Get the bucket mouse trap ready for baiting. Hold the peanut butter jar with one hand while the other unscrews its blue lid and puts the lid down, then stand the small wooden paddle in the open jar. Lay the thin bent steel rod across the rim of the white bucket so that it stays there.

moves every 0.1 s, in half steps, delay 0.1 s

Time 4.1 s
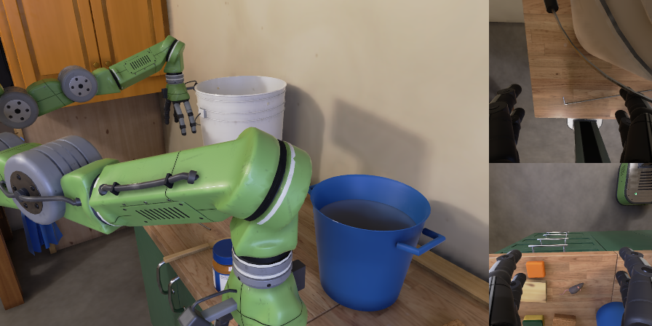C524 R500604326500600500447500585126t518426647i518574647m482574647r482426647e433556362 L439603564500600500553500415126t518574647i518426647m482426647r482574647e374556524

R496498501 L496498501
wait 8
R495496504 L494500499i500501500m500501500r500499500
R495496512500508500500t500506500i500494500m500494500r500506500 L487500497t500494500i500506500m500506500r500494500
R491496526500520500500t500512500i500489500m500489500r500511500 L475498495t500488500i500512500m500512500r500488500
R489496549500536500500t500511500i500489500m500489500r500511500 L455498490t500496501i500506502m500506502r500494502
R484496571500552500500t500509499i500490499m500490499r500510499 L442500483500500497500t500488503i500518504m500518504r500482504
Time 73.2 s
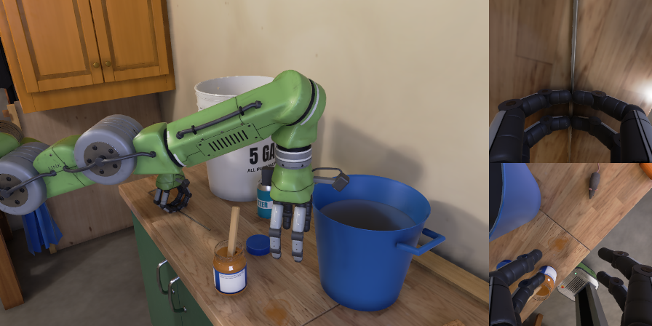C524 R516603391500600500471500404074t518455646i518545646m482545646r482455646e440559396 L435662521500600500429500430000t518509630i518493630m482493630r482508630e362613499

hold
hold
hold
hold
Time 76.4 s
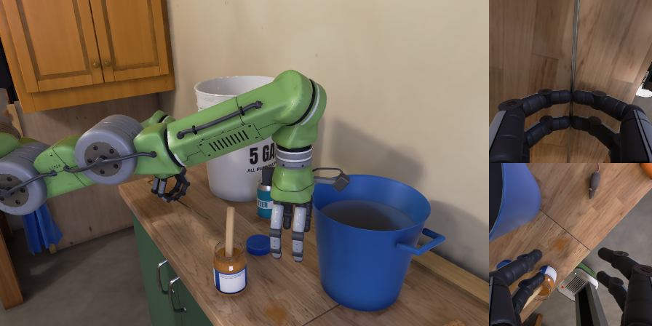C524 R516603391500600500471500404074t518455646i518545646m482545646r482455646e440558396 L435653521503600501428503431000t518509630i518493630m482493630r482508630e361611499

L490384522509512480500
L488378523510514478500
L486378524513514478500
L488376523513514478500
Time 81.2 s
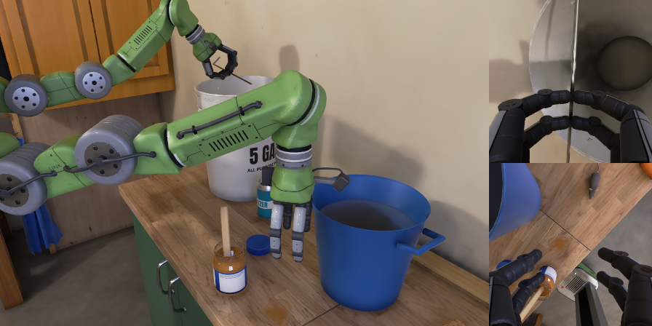C524 R516603391500600500471500404074t518455646i518545646m482545646r482455646e440559396 L485559560559577524429564471000t518509630i518493630m482492630r482508630e388553518

hold
hold
hold
hold
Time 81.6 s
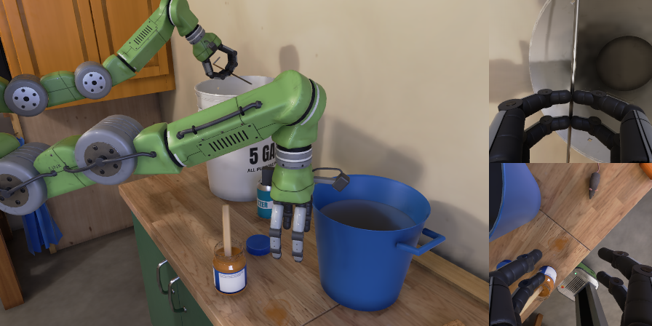C524 R516603391500600500471500404074t518455646i518545646m482545646r482455646e440559396 L485559560559577524429564471000t518509630i518493630m482492630r482508630e388553518

hold
hold
hold
hold
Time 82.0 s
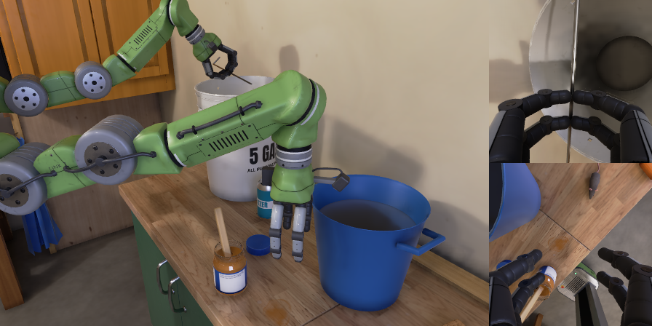C524 R516603391500600500471500404074t518455646i518545646m482545646r482455646e440559396 L485559560559577524429564471000t518509630i518493630m482492630r482508630e388553518

hold
hold
L496504501
L496510501
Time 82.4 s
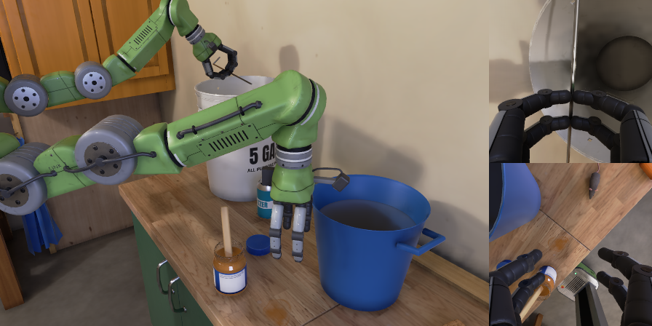C524 R516603391500600500471500404074t518455646i518545646m482545646r482455646e440559396 L485559560559577524429564471000t518509630i518493630m482492630r482508630e388553518

L494522502
L495528504
L497532503
L497532503
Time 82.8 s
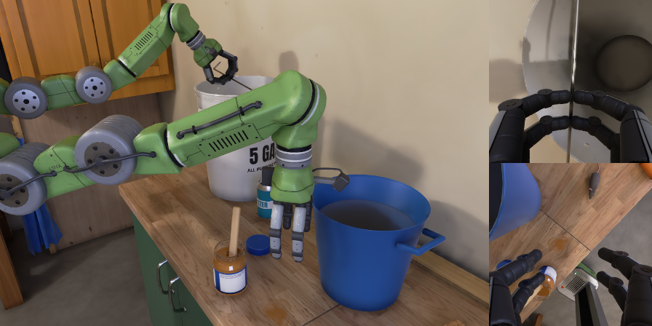C524 R516603391500600500471500404074t518455646i518545646m482545646r482455646e440559396 L485564561559577524429564471000t518509630i518493630m482492630r482508630e388556518

L496524501
L496518501
L496508501
L496504501m500504498r500494496
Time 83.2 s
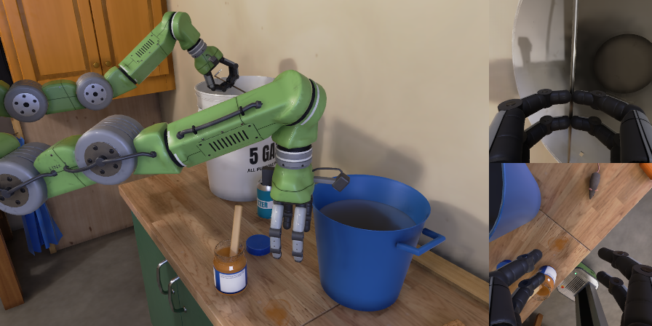C524 R516603391500600500471500404074t518455646i518545646m482545646r482455646e440559396 L486569561559577524429564471000t518509630i518493630m482492630r482508630e387561518

hold
Lm500505498
hold
hold
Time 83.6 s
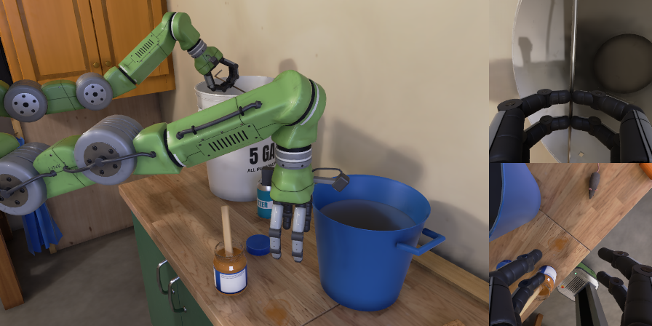C524 R516603391500600500471500404074t518455646i518545646m482545646r482455646e440559396 L486569561559577524429564471000t518508630i518493630m482492630r482508630e387561518

hold
hold
hold
L494502499i500504498
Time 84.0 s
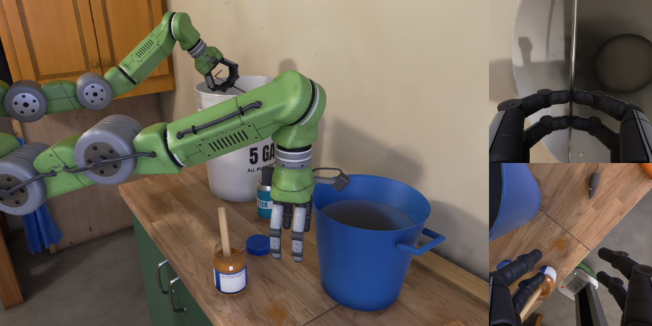C524 R516603391500600500471500404074t518455646i518545646m482545646r482455646e440559396 L486569561559577524429564471000t518508630i518493630m482492630r482508630e387561518

L493502501i500502499m500502499r500497499
L493500501t500501500i500499500m500499500r500501500
hold
L494500499t500502500i500498500m500498500r500502500
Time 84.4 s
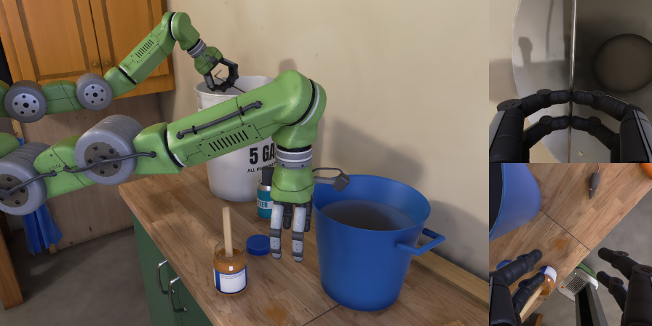C524 R516603391500600500471500404074t518455646i518545646m482545646r482455646e440559396 L485569561559577524429564471001t518509630i518492630m482492630r482508630e387561518

L492496499t500503500i500497500m500497500r500503500
L489492499t500504500i500496500m500496500r500505500
L485484497t500509500i500490500m500490500r500510500
L477472491t500514501i500486500m500486500r500514500
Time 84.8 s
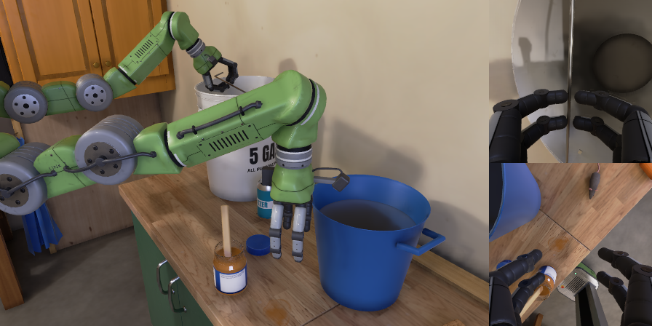C524 R516603391500600500471500404074t518455646i518545646m482545646r482455646e440559396 L484569561559577524429564471009t518513630i518488630m482488630r482512630e387562518

L466462487t500517500i500482500m500483500r500517500
L453456482t500516505i500483505m500483505r500517505
L442452478i500488505
L438454476
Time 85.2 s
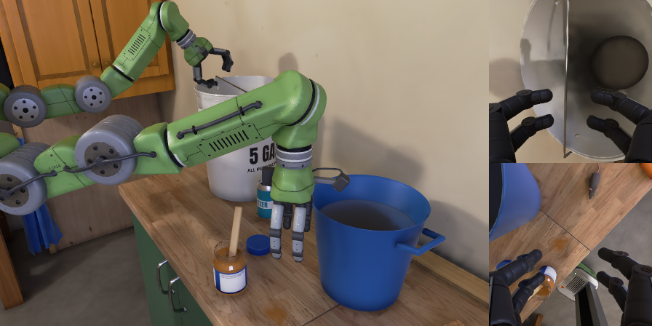C524 R516603391500600500471500404074t518455646i518545646m482545646r482455646e440559396 L477561557560576525429564471049t518533633i518468633m482468633r482532633e386563518

L440460478
L453472484t500499499
L468484490
Lt500501500
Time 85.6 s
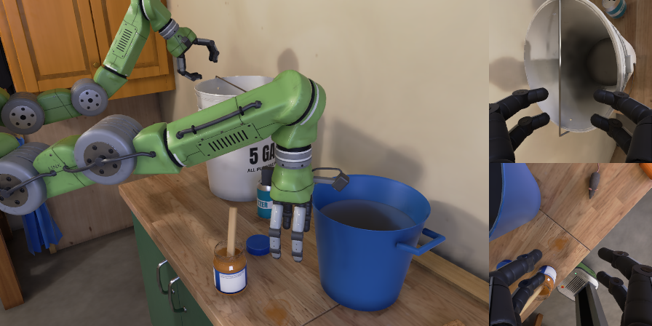C524 R516603391500600500471500404074t518455646i518545646m482545646r482455646e440559396 L467554553560576524429565471054t518535635i518465635m482465635r482535635e384565517

L493498498t500501501
L496498501500500500500
L496498501
hold
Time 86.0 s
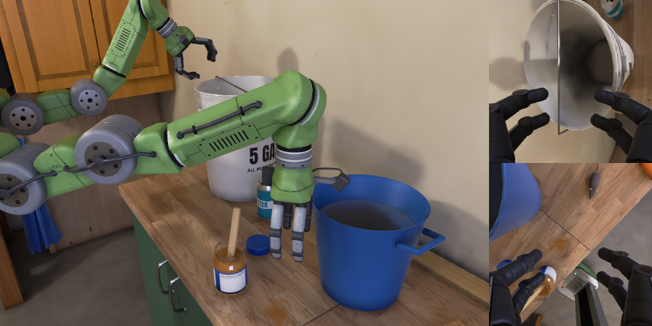C524 R516603391500600500471500404074t518455646i518545646m482545646r482455646e440559396 L466553553559577524429564471055t518536635i518465635m482465635r482535635e383565517

hold
hold
hold
hold
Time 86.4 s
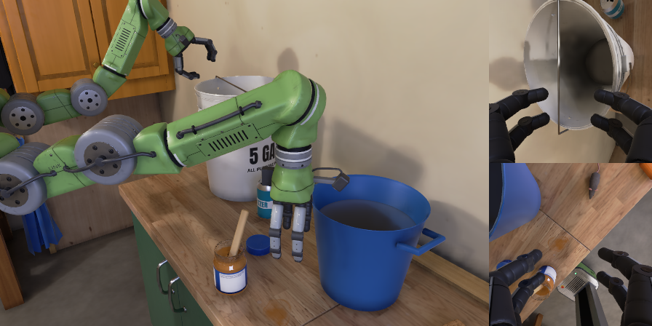C524 R516603391500600500471500404074t518455646i518545646m482545646r482455646e440559396 L466553553559577524429564471055t518536635i518465635m482465635r482535635e383565517

hold
hold
hold
hold
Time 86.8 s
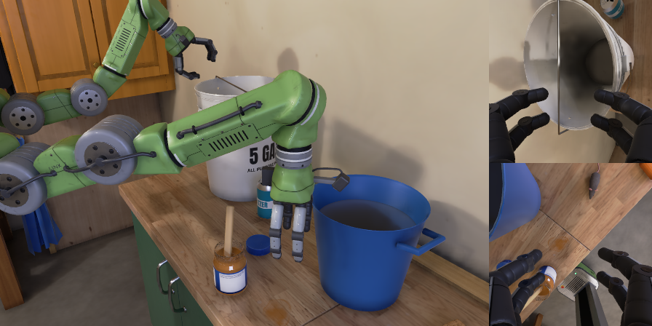C524 R516603391500600500471500404074t518455646i518545646m482545646r482455646e440559396 L466553553559577524429564471055t518536635i518465635m482465635r482535635e383565517

hold
hold
hold
hold
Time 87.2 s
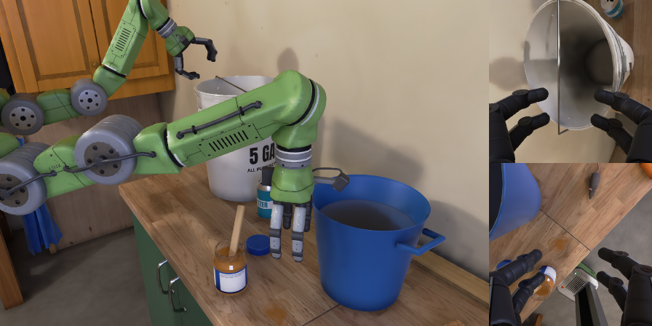C524 R516603391500600500471500404074t518455646i518545646m482545646r482455646e440559396 L466553553559577524429564471055t518536635i518465635m482465635r482535635e383565517

hold
hold
hold
hold
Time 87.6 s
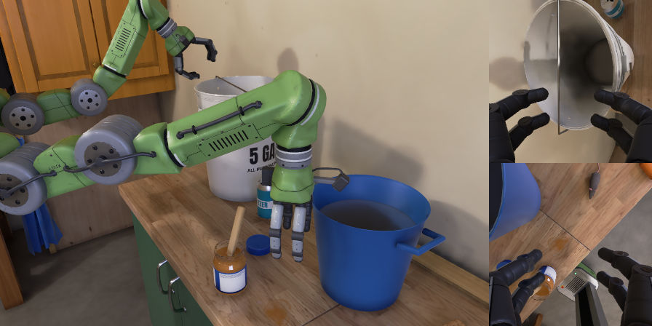C524 R516603391500600500471500404074t518455646i518545646m482545646r482455646e440559396 L466553553559577524429564471055t518536635i518465635m482465635r482535635e383565517

hold
hold
hold
hold
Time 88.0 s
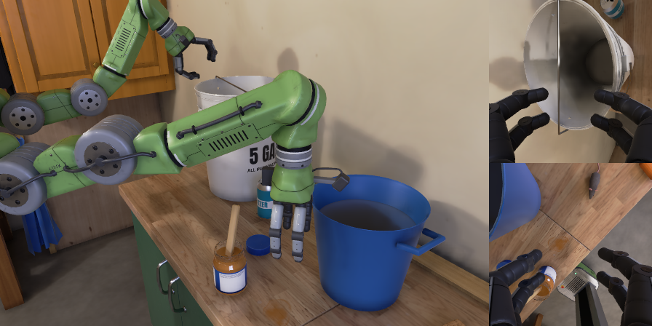C524 R516603391500600500471500404074t518455646i518545646m482545646r482455646e440559396 L466553553559577524429564471055t518536635i518465635m482465635r482535635e383565517

hold
hold
hold
hold
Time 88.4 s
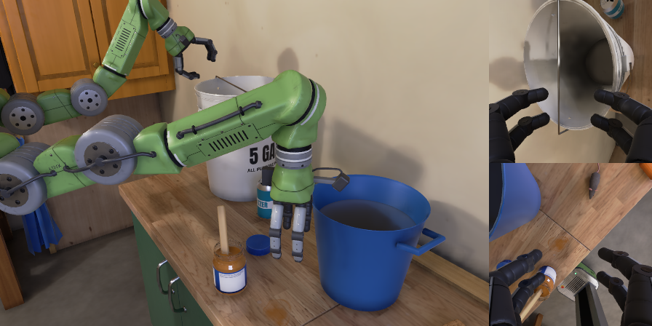C524 R516603391500600500471500404074t518455646i518545646m482545646r482455646e440559396 L466553553559577524429564471055t518536635i518465635m482465635r482535635e383565517

hold
hold
hold
hold
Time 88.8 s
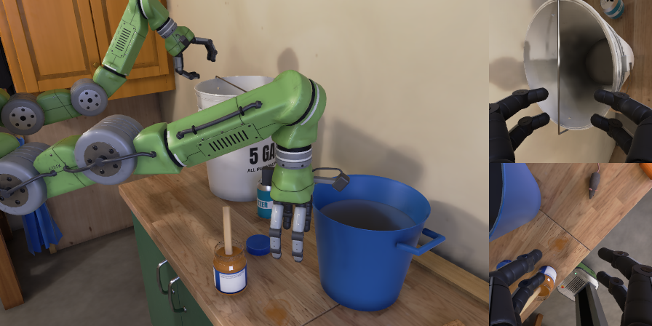C524 R516603391500600500471500404074t518455646i518545646m482545646r482455646e440559396 L466553553559577524429564471055t518536635i518465635m482465635r482535635e383565517

hold
hold
hold
hold
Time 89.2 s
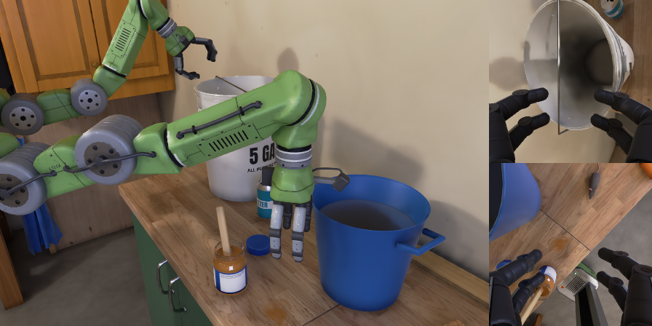C524 R516603391500600500471500404074t518455646i518545646m482545646r482455646e440559396 L466553553559577524429564471055t518536635i518465635m482465635r482535635e383565517

hold
hold
hold
hold
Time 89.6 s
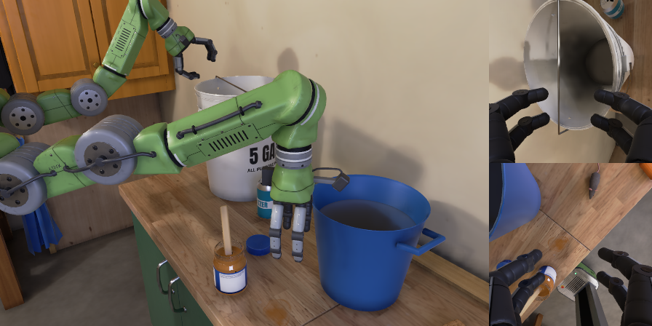C524 R516603391500600500471500404074t518455646i518545646m482545646r482455646e440559396 L466553553559577524429564471055t518536635i518465635m482465635r482535635e383565517

hold
hold
hold
hold
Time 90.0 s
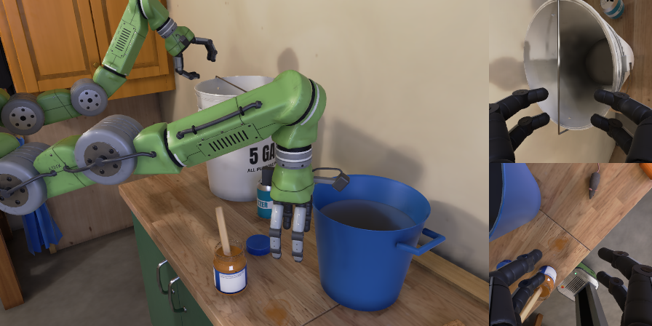C524 R516603391500600500471500404074t518455646i518545646m482545646r482455646e440559396 L466553553559577524429564471055t518536635i518465635m482465635r482535635e383565517

hold
hold
hold
hold
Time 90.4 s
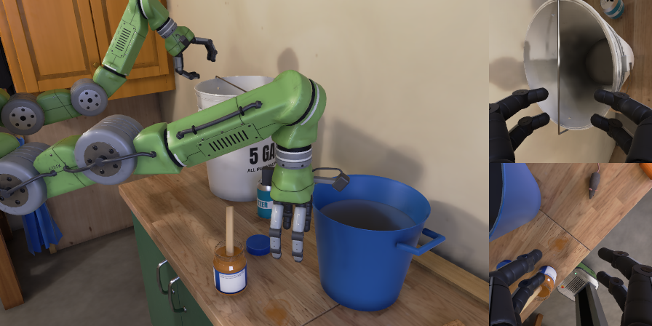C524 R516603391500600500471500404074t518455646i518545646m482545646r482455646e440559396 L466553553559577524429564471055t518536635i518465635m482465635r482535635e383565517

hold
hold
hold
hold
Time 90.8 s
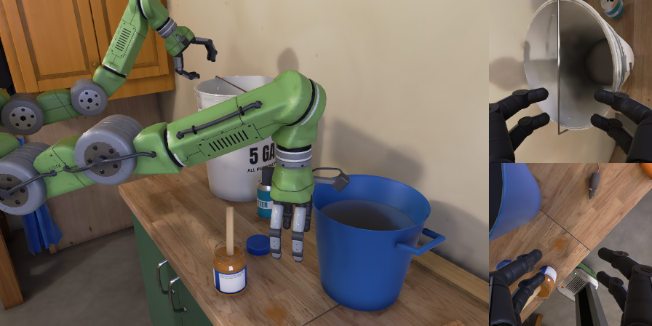C524 R516603391500600500471500404074t518455646i518545646m482545646r482455646e440559396 L466553553559577524429564471055t518536635i518465635m482465635r482535635e383565517

hold
hold
hold
hold
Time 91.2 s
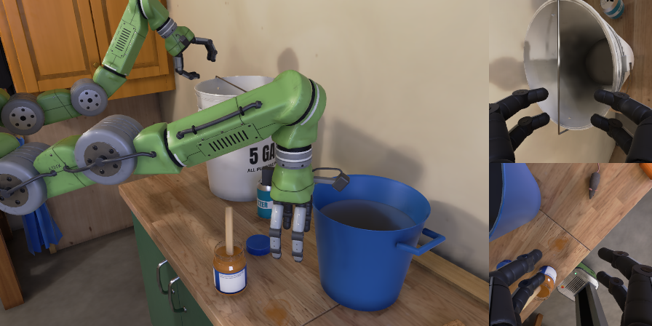C524 R516603391500600500471500404074t518455646i518545646m482545646r482455646e440559396 L466553553559577524429564471055t518536635i518465635m482465635r482535635e383565517

hold
hold
hold
hold
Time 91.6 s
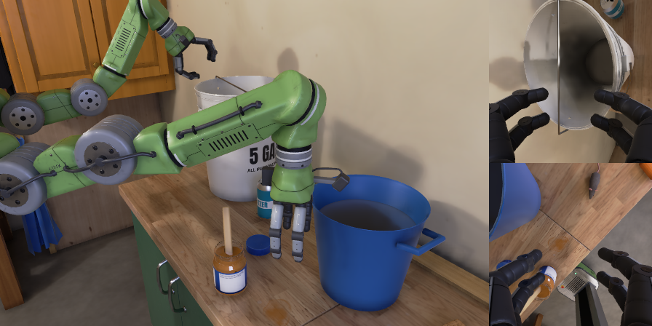C524 R516603391500600500471500404074t518455646i518545646m482545646r482455646e440559396 L466553553559577524429564471055t518536635i518465635m482465635r482535635e383565517

hold
hold
hold
hold
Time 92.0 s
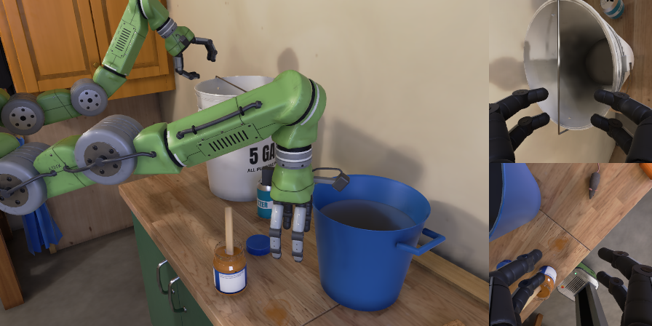C524 R516603391500600500471500404074t518455646i518545646m482545646r482455646e440559396 L466553553559577524429564471055t518536635i518465635m482465635r482535635e383565517

hold
hold
hold
hold
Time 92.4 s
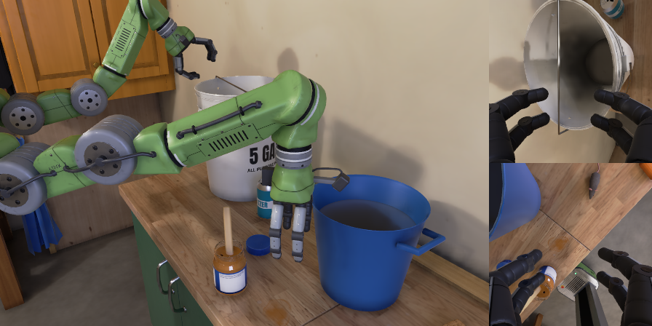C524 R516603391500600500471500404074t518455646i518545646m482545646r482455646e440559396 L466553553559577524429564471055t518536635i518465635m482465635r482535635e383565517

hold
hold
hold
hold
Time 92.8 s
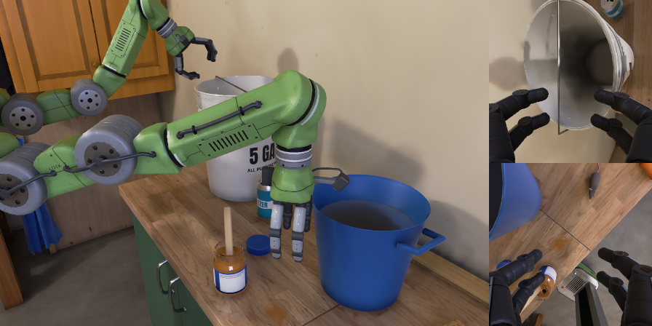C524 R516603391500600500471500404074t518455646i518545646m482545646r482455646e440559396 L466553553559577524429564471055t518536635i518465635m482465635r482535635e383565517

hold
hold
hold
hold
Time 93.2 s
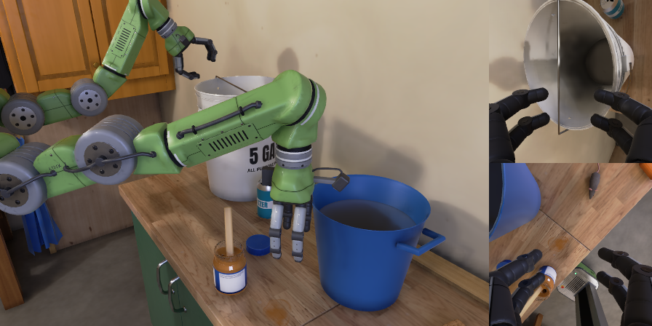C524 R516603391500600500471500404074t518455646i518545646m482545646r482455646e440559396 L466553553559577524429564471055t518536635i518465635m482465635r482535635e383565517

hold
hold
hold
hold
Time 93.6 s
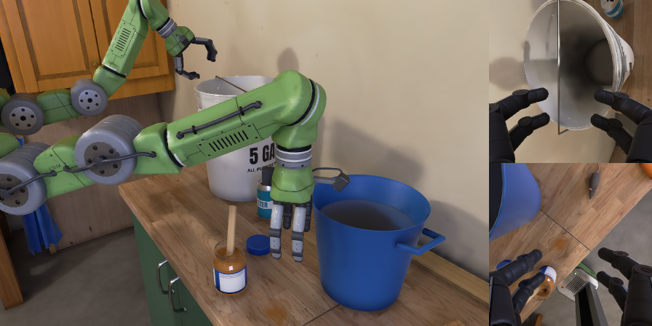C524 R516603391500600500471500404074t518455646i518545646m482545646r482455646e440559396 L466553553559577524429564471055t518536635i518465635m482465635r482535635e383565517

hold
hold
hold
hold
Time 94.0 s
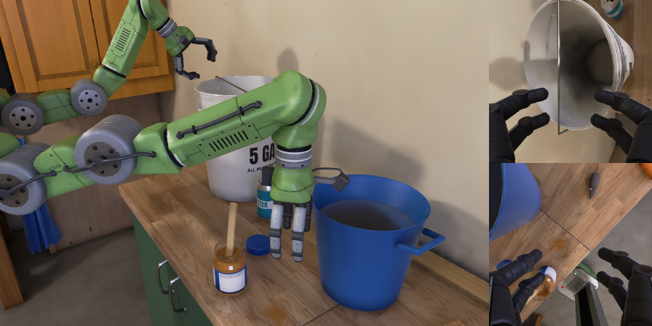C524 R516603391500600500471500404074t518455646i518545646m482545646r482455646e440559396 L466553553559577524429564471055t518536635i518465635m482465635r482535635e383565517

hold
hold
hold
hold
